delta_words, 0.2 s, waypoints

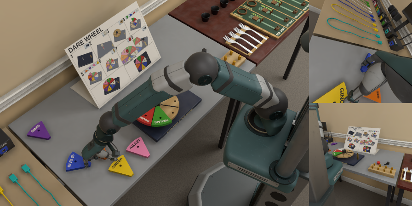R -214 1181 647, 22 98 3, -97 22 -14, 70, tips 15 -12 123, 15 102 125, 7 43 74. Base. Camera 1224, 0 78 62, 100 1 0

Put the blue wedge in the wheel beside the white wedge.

R left 27 up 16 away 6 tipnear 2 cw 4 tipleft 3 open 1t500501501i500503499m500500500
